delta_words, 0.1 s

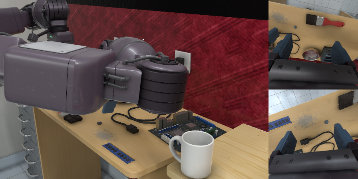R -116 357 896, -28 95 14, -52 -27 81, 94. L -262 250 1016, 0 100 0, -62 0 78, 94. Camera 488, -1 34 94, 100 2 0

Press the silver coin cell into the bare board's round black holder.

R left 3 down 2 away 6 tipnear 2 ccw 1 tipright 2 L left 1 up 1 tipaway 0
